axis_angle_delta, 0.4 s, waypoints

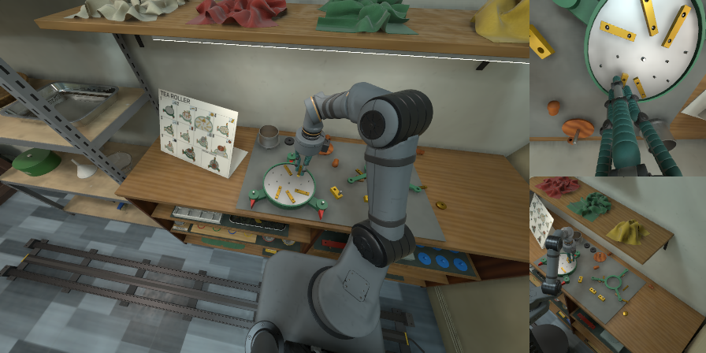R 509 113 75, 1 0 -100, -78 63 0, 19. Base. Camera 12 182 676, 58 11 -81, 18 -98 0

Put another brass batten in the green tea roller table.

position: 0.0 0.0 -0.4; rotation: 0.79 -0.60 0.09 0.2; gripper: 0.9
base: 0.0 0.0 0.0
